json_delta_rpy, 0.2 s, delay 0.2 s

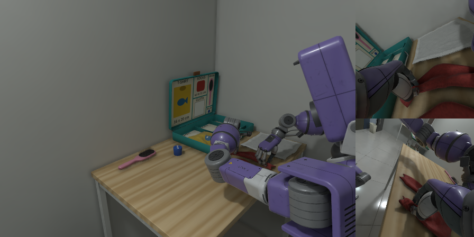R 502 -136 15, 0 3 -100, 8 100 3, 3, tips 16 42 121, 21 59 124, 4 61 124, -13 60 122. L 666 -82 15, 2 -3 -100, -69 72 -4, 2, tips 16 -42 121, 21 -58 124, 4 -60 124, -12 -58 122. Base. Camera -159 661 581, 85 -42 -33, -45 -89 -2

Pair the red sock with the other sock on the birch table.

{"right": {"position": {"x": 0.0, "y": -1.0, "z": 0.1}, "grip": 0.00, "thumb": {"thumb_x": 0.0, "thumb_y": 1.1, "thumb_z": -0.3}, "index": {"index_x": 0.1, "index_y": -1.1, "index_z": -0.2}, "middle": {"middle_x": 0.0, "middle_y": -2.1, "middle_z": 0.1}, "ring": {"ring_x": 0.0, "ring_y": -1.0, "ring_z": 0.0}}, "left": {"position": {"x": -0.1, "y": 0.4, "z": 0.1}, "grip": 0.01, "thumb": {"thumb_x": 0.4, "thumb_y": -1.2, "thumb_z": -0.4}, "index": {"index_x": 0.2, "index_y": 1.2, "index_z": -0.3}, "ring": {"ring_x": 0.0, "ring_y": 1.5, "ring_z": 0.0}}}
